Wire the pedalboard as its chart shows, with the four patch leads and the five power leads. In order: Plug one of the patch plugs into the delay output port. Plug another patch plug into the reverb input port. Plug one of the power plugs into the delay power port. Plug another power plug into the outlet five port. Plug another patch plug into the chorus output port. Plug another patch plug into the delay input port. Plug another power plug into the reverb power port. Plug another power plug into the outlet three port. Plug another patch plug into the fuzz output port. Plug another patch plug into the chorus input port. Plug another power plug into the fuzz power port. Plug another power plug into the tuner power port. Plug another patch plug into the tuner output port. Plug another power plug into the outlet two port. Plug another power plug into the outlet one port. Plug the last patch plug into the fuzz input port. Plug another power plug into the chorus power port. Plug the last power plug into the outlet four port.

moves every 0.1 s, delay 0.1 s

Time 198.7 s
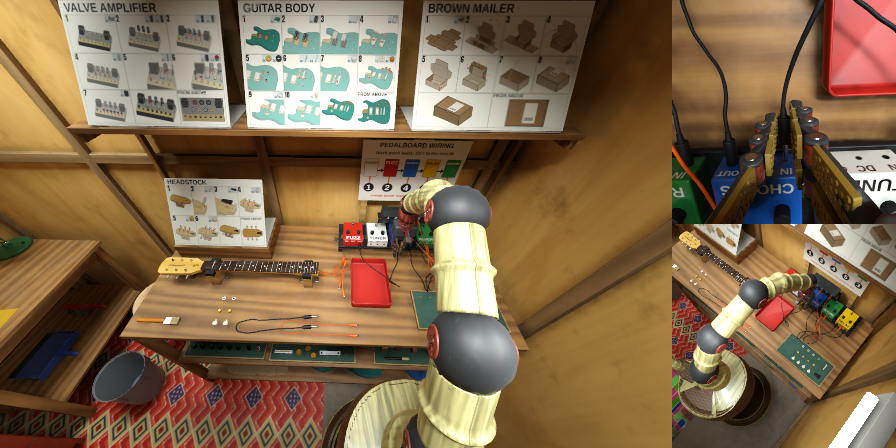C545 R566707412500600499400500504013e554573329

R500498499
hold
R500498500
R500498504
R500498508
R500498511
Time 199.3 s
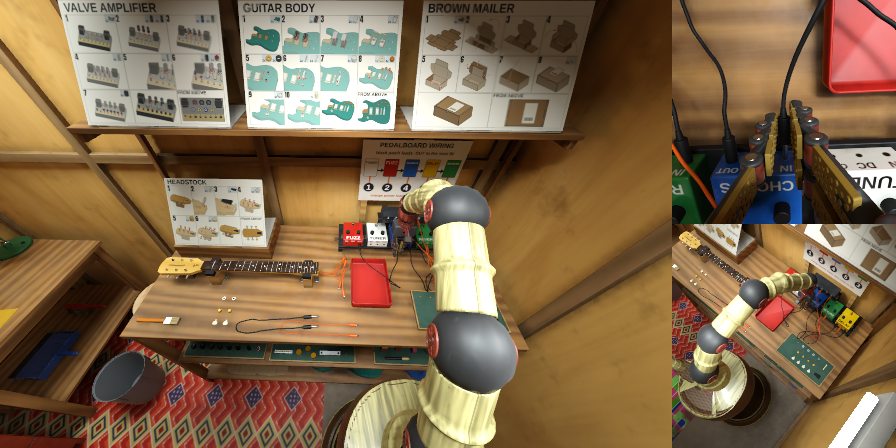C545 R566707413500600499400500504013e554574330

R500498512
R501498511
R501498513
R501498515
R501498514
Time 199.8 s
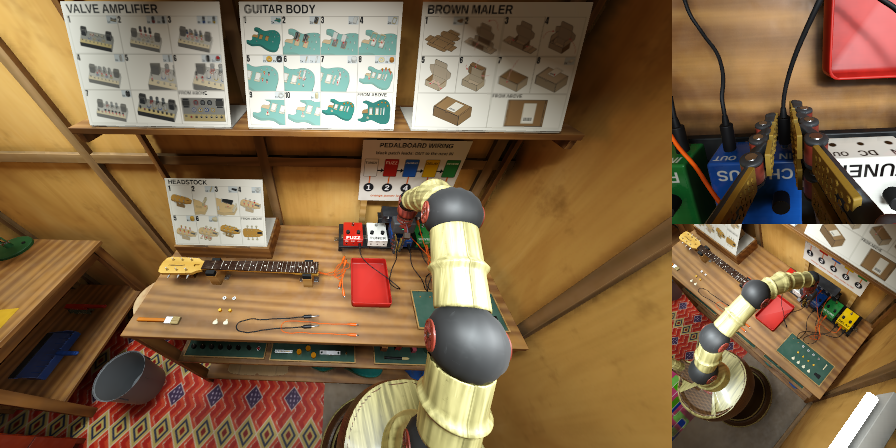C545 R567707418500600498400500504013e554577334

hold
R501498509
R500498504
R500498499
R500498498
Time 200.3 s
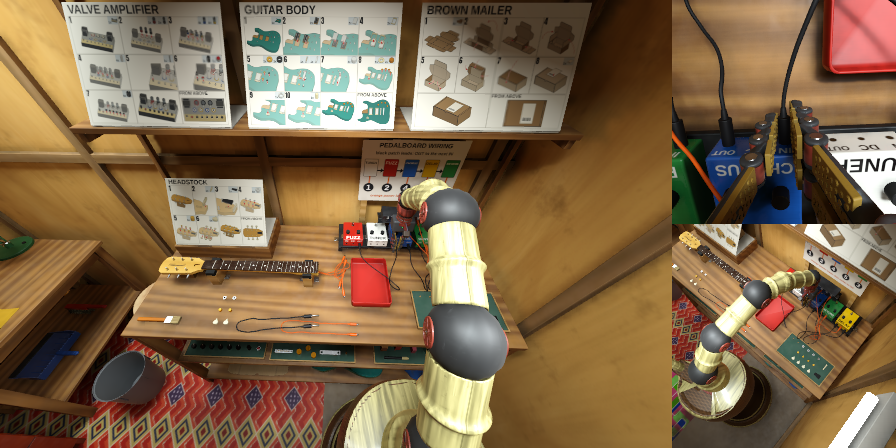C545 R567707420500600498400500504013e554578335

hold
hold
R500497498501500500510
R500497498501500500508
hold
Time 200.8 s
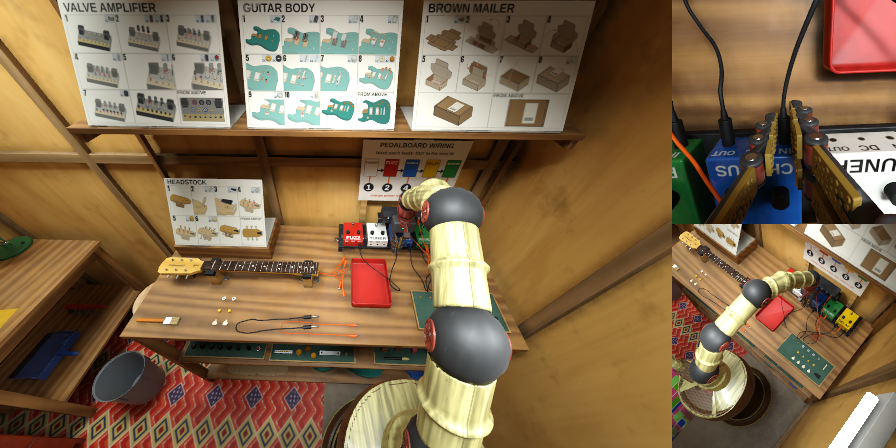C545 R567707418500600499400500504013e554577332

hold
hold
hold
hold
hold
